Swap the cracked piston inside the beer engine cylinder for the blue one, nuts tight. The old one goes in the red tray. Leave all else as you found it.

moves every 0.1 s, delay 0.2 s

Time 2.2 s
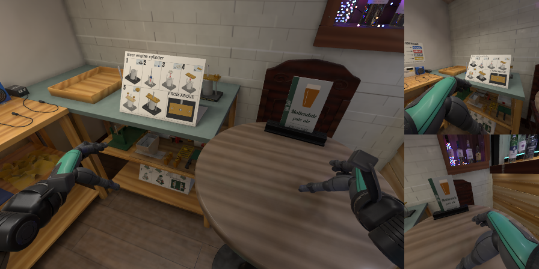C537 R572590328469567568585488552096t515488623i521606624m504606625r487607622l472604602e611584213 L441590335542568560546541421096t515512623i521394624m504394625r487393622l472396602e426606211 E502529

hold
R500496500e484514495 L500496500e503498500
R499487500e456530489 L500487499e507492501
R499478499501500500500e436531488 L500478499501500500500e509484501
R499475499e432520492 L500475499e508480501
R499478500500500500500e434510497 L500478500e507479501
R499485501e437503499 L500485501e507481499
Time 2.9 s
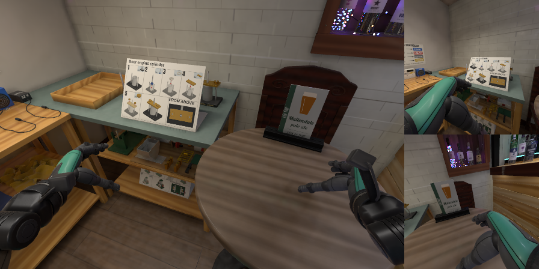C537 R573588327468566568584487552096t515488623i521606624m504606625r487607622l472604602e599598211 L442588334542567561547542422096t515512623i521394624m504394625r487393622l472396602e430608210 E502529

Re443504500 L500494501499500500500e507489499
Re463505501
hold
R500499500500500500500
hold
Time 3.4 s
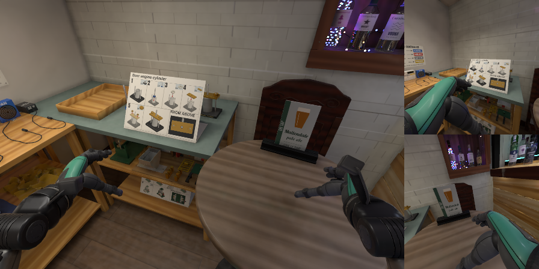C534 R568590331468567567584488552096t515488623i521606624m504606625r487607622l472604602e564608213 L437590338542568560546541421096t515512623i521394624m504394625r487393622l472396602e428608214 E502529

R500499500 L500499500
R499497501
R495494504501498499500
R489488508502494498500
R482482512504491497500e515498515
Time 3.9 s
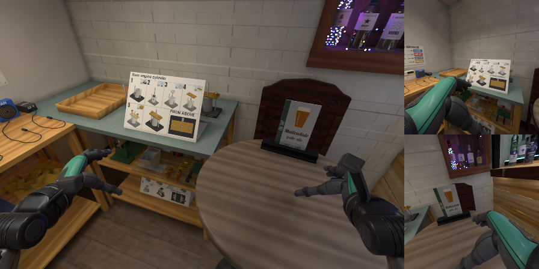C535 R568589331468567567584488552096t515488623i521606624m504606625r487607622l472604602e564608214 L437589338542568560546541421096t515512623i521394624m504394625r487393622l472396602e428607215 E502529

R476476515505488495500e522496521
R470471516506485493500e526494527
R466467516506483491500e529491532
R463466514506481489500e534486536
R462466511506480486500e538480538
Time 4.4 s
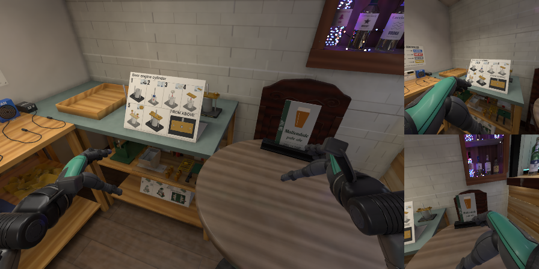C535 R553576339460565565568474569096t515488623i521606624m504606625r487607622l472604602e575606227 L437589338542568560546541421096t515512623i521394624m504394625r487393622l472396602e428608215 E502529

R464469508505480483500e540474538
R468472505504480481500e542466537
R476477503503482479500e543459534
R485483501501484477500e543452529
R497487500499487476500e542446522
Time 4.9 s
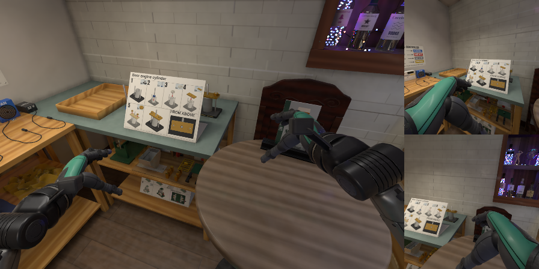C535 R537563342460572557534454582096t515488623i521606624m504606625r487607622l472604602e591596243 L437590338542568560546541421096t515512623i521394624m504394625r487393622l472396602e428607214 E502529

R510490500498491476500e540442514
R524492501497495476500e537440504
R536492500495499477500e533440495
R546489499494503480500e529442486
R554488496494506483500e524447478
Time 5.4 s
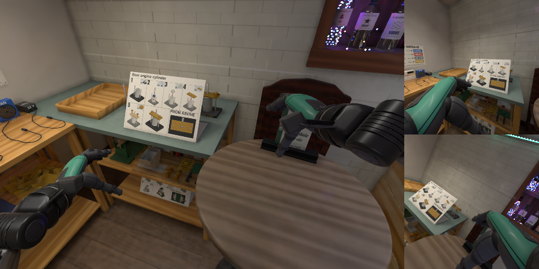C535 R542557342486586549498450587096t515488623i521606624m504606625r487607622l472604602e611568253 L437589338542568560546541421096t515512623i521394624m504394625r487393622l472396602e428607214 E502529

R559486493494508486500e520453471
R562486489494510489500e515460466
R561485485494511492500e511468464
R557485482495511495500e507476463
R552486480495511498500
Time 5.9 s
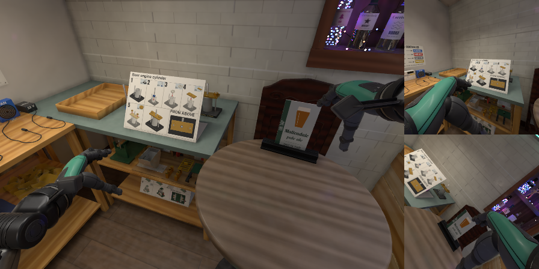C535 R576550338517591538500462592096t515488623i521606624m504606625r487607622l472604602e624538237 L437589338542568560546541421096t515512623i521394624m504394625r487393622l472396602e427607214 E502529

R546488480496511499500
R539490481497509501500e501491472
R531493483498507501500e501498476
R524495486498506502500e499500483
R516496490499504501500e499499489
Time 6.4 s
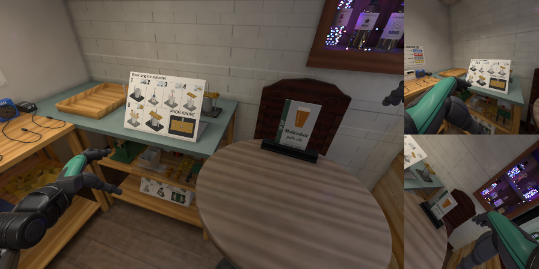C535 R598545327523593529515467593096t515488623i521606624m504606625r487607622l472604602e625532220 L437589338542568560546541421096t515512623i521394624m504394625r487393622l472396602e427608215 E502529

R509500494499502501500
R503499498500501500500
hold
hold
hold
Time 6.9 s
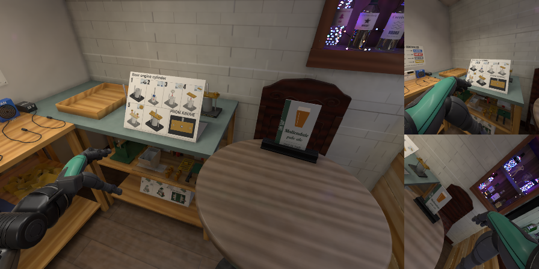C535 R603544324523594527520468593096t515488623i521606624m504606625r487607622l472604602e625532216 L437589338542568560546541421096t515512623i521394624m504394625r487393622l472396602e427607215 E502529

hold
B503502502
B509506506
B515511511
B521515514
B526519518
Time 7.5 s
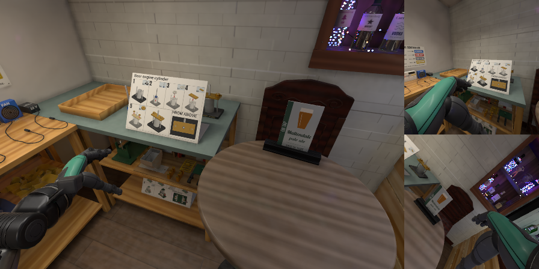C534 R601544327523593528519468593096t515488623i521606624m504606625r487607622l472604602e623532220 L434589339541568561547542422096t515512623i521394624m504394625r487393622l472396602e426608217 E502529

B531522522
B535525525
B539528527
B542531529
B544532531
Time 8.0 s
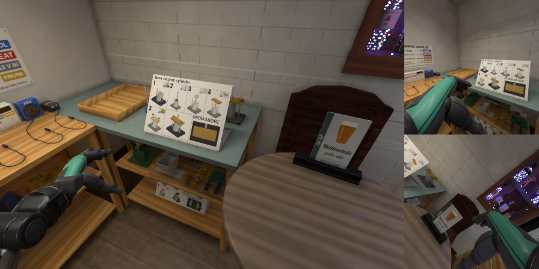C534 R601544334522593528517468593096t515488623i521606624m504606625r487607622l472604602e626531227 L435588343540568562548541423096t515512623i521394624m504394625r487393622l472396602e429607220 E502529

B546533532
B547534533
B547535533
B545534533
B544532531
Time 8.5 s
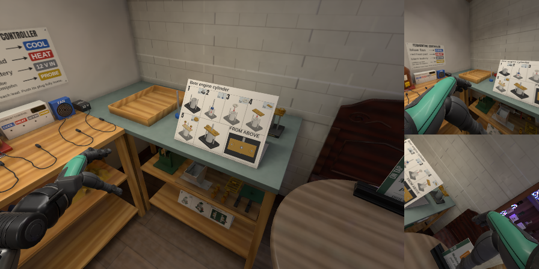C534 R600547332523594527518468593096t515488623i521606624m504606625r487607622l472604602e623535224 L433592343541568561547541422096t515512623i521394624m504394625r487393622l472396602e426611219 E502529

B542530529
B539528527
B535526525
B531522522
B526518518
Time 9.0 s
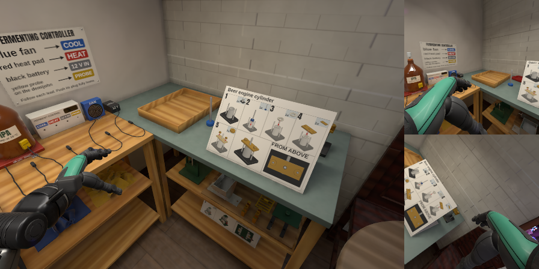C535 R604545328523594527520469593096t515488623i521606624m504606625r487607622l472604602e628533217 L438590342542568560546541421096t515512623i521394624m504394625r487393622l472396602e430608217 E502529

B520514514
B514511510
B509506506
hold
B504500500
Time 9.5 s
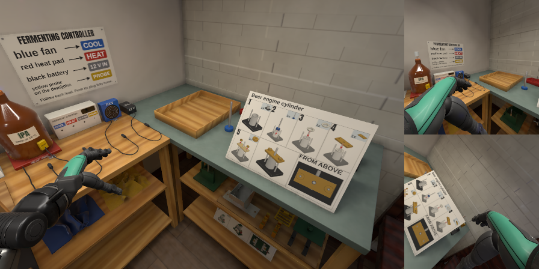C534 R606541328523594527520469593096t515488623i521606624m504606625r487607622l472604602e628528220 L439586342542568560546541421096t515512623i521394624m504394625r487393622l472396602e430604219 E502529

B508499499
B514498499
B519497499
B524496499
B528496498
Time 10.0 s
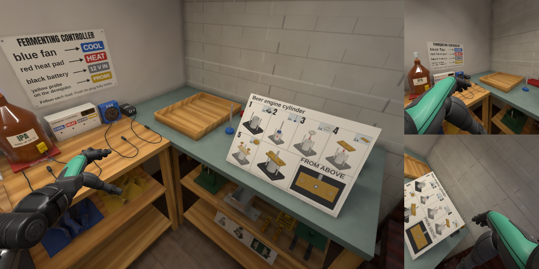C535 R606545328523593527520468593096t515488623i521606624m504606625r487607622l472604602e628533220 L439590342542568560546541421096t515512623i521394624m504394625r487393622l472396602e430608218 E502529

B532495498
B536495498
B540494498
B543494498
R500500502 B545494498
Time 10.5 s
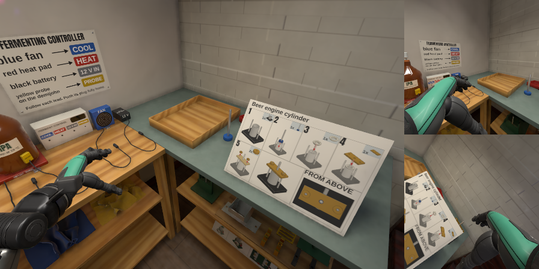C535 R607548332523593527520468593096t515488623i521606624m504606625r487607622l472604602e628536224 L440593346542568560546541421096t515512623i521394624m504394625r487393622l472396602e431611223 E502529

B547494497
B548493497
B549493497
B548493498
B548493498
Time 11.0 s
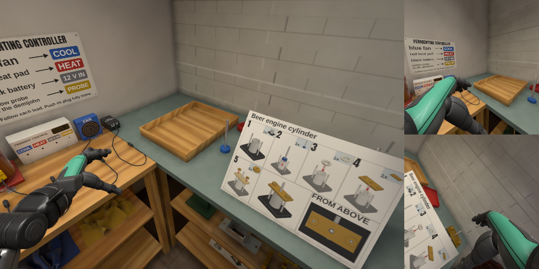C535 R606545331523593527520468593096t515488623i521606624m504606625r487607622l472604602e628533223 L440591346543568560546541421096t515512623i521394624m504394625r487393622l472396602e430609223 E502529

B547493498
B545494497
B542494497
B540494498
B537495498
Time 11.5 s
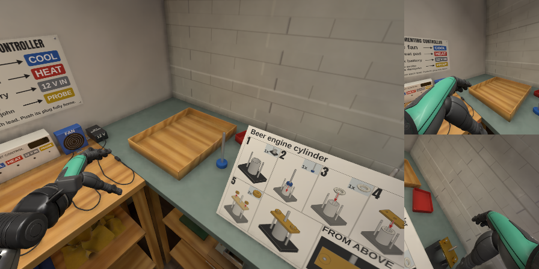C534 R610547327523594527520469593096t515488623i521606624m504606625r487607622l472604602e631535219 L444593342543568560546541421096t515512623i521394624m504394625r487393622l472396602e433611219 E502529

B532496498
B528496499
B524496499
L500499498 B519497499
B514498499
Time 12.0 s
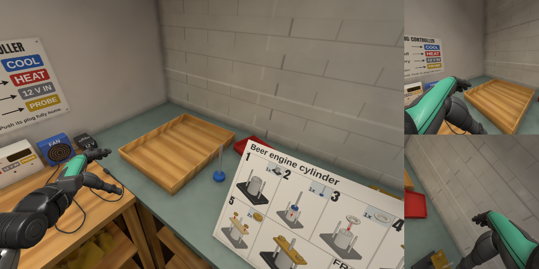C535 R606550325523594527520469593096t515488623i521606624m504606625r487607622l472604602e628537215 L440595340543568560546541421096t515512623i521394624m504394625r487393622l472396602e430613215 E502529

B508499500
hold
hold
hold
hold
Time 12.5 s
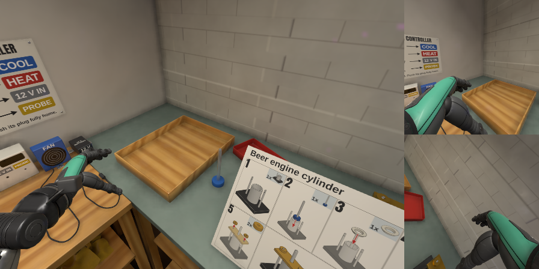C535 R612546324523594527520469593096t515488623i521606624m504606625r487607622l472604602e634534216 L446592338542568560546541421096t515512623i521394624m504394625r487393622l472396602e436610214 E502529

hold
E497501
E480504
E450509
E415515
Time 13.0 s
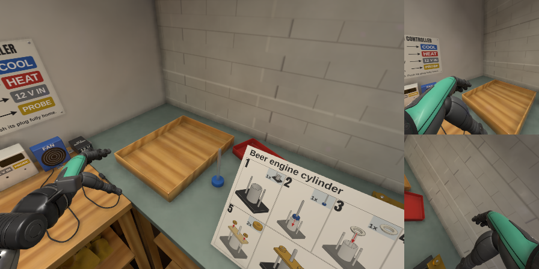C535 R612546325523594527520468593096t515488623i521606624m504606625r487607622l472604602e634534216 L446592338542568560546541421096t515512623i521394624m504394625r487393622l472396602e436610214 E501529

E388521
E377523
E384522
E408517
E443510
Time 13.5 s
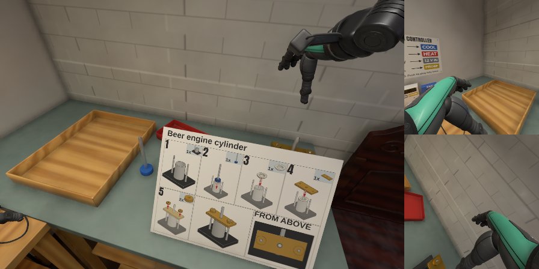C539 R556550362510594534481468593096t515488623i521606624m504606625r487607622l472604602e619537272 L398595308515568572574541446096t515512623i521394624m504394625r487393622l472396602e439613191 E470535

hold
hold
hold
hold
hold
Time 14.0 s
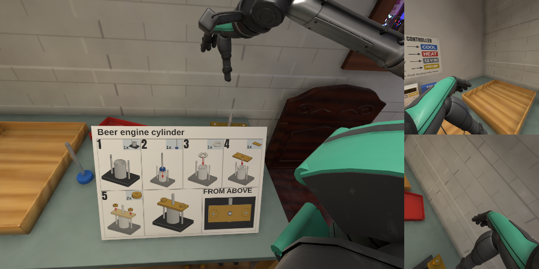C541 R513545373499593535452468582096t515488623i521606624m504606625r487607622l472604602e602532308 L380590272491568573587541473096t515512623i521394624m504394625r487393622l472396602e456608174 E459537

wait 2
Ri499500500m500491500r500498500
Ri497500500m500470494r500475500l501490505
Ri495500500m501447474r501445484l504460505
Ri495500500m502448453r502440459l507437484
Rm502468456r502460446l506447458
Rr501486460l503474456
Rr501498482l500496473
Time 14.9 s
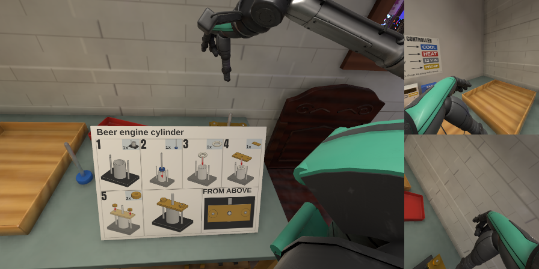C541 R512545373499593535452468582074t515488623i516605624m505548591r489546595l477552600e601532308 L380590271491568573587541473096t515512623i521394624m504394625r487393622l472396602e456608174 E459537

Rl500500492
Rl501500498
R501501500t500502501i500492502r500500499l501500496
R507507504498499500500t500507502i500487502
R516516508495497499500t500512501i500484501
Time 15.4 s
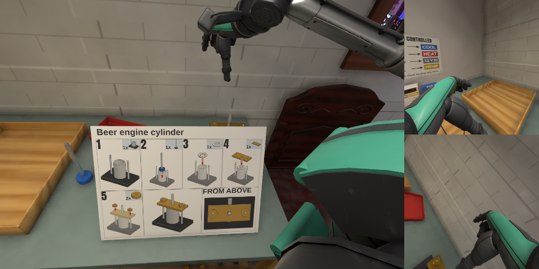C541 R512545373499593535452468582072t515488623i515605624m506544575r490540567l479538563e601532308 L380590271491568573587541473096t515512623i521394624m504394625r487393622l472396602e456608174 E459537

R527527513491495499500t500513501i500488500
R534536516489494499500t500510500i500489500
R536540518488494499500i500488500
R534542517489494499500t500503498i500489500
R531544515490494499500t500508499i500495500
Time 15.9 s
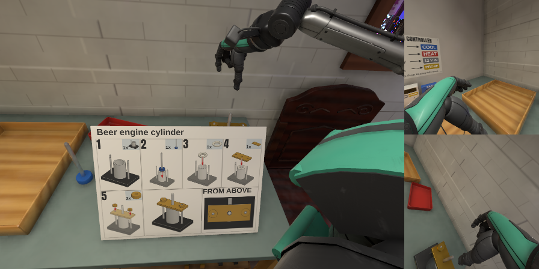C541 R524556383499597523446480582046t515503626i515585626m506544575r490540566l479539559e606529305 L380588276491568573587541473096t515512623i521394624m504394625r487393622l472396602e456606178 E459537

R529544514490494499500t500511500i500497500
R526545513491495498500t500512500e499505503
R523545511493496499500t500503500i500494499m500500499
R518538508495497499500t501517498i502480496m500500497r500500498l500501498
R512528505496498499500t500501500i500501500m500500499r500501500l500501500
